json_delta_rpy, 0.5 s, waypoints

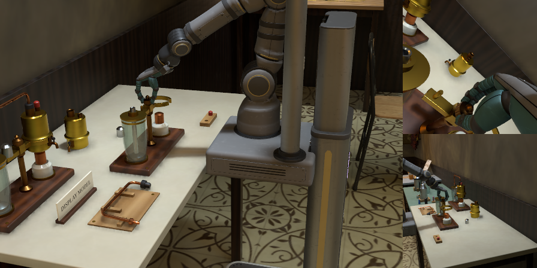R 396 59 174, 3 2 -100, 99 -12 3, 17, tips 12 24 104, 20 52 105, 7 54 105. Base. Camera -231 1491 733, 28 -87 -40, -96 -29 -3

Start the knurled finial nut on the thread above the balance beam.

{"arm": {"position": {"x": 1.2, "y": 0.4, "z": 0.9}, "rotation": {"roll": 0.1, "pitch": -0.5, "yaw": -37.7}, "grip": 0.02, "thumb": {"thumb_x": 4.5, "thumb_y": 26.9, "thumb_z": -11.0}, "index": {"index_x": -2.3, "index_y": -13.2, "index_z": -5.1}, "middle": {"middle_x": -1.9, "middle_y": -14.8, "middle_z": -6.9}}, "base": {"forward": -0.1, "left": -0.1, "turn_left": 0.0}}
